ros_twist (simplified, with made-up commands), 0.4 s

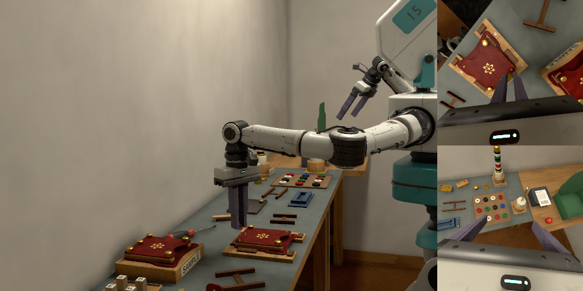R 462 -329 1132, 57 -3 -82, -6 -100 0, 128. L 397 582 917, 0 0 -100, 30 95 0, 17. Base. Camera -331 1575 1338, 61 -77 -16, -79 -62 -4

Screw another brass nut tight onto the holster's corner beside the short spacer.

right_twist: {linear: {x: 0.000, y: 0.000, z: 0.000}, angular: {x: 0.00, y: 0.00, z: 0.00}}
right_gripper: {position: 0.128}
left_twist: {linear: {x: -0.007, y: 0.013, z: -0.043}, angular: {x: -0.01, y: -0.01, z: 0.28}}
left_gripper: {position: 0.007}
cmd_vel: {linear: {x: 0.000, y: 0.000}, angular: {z: 0.000}}
